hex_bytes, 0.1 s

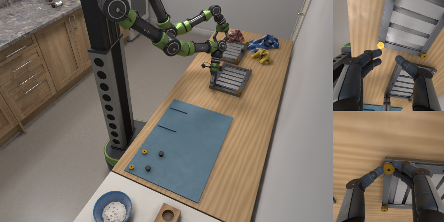R 300 997 1307, 1 100 1, 29 -1 96, 18, tips 0 -19 144, 12 16 145, -12 16 146. L 392 906 1668, 0 100 -1, 95 0 -31, 30, tips 0 24 145, 12 -23 146, -12 -23 147. Base. Camera 1904, 0 69 72, 100 0 0

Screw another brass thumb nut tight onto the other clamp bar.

8008008008037E9652D4A8007F080180080E80080080D7FF800800800800800800C36800800800800800800800800800800800800
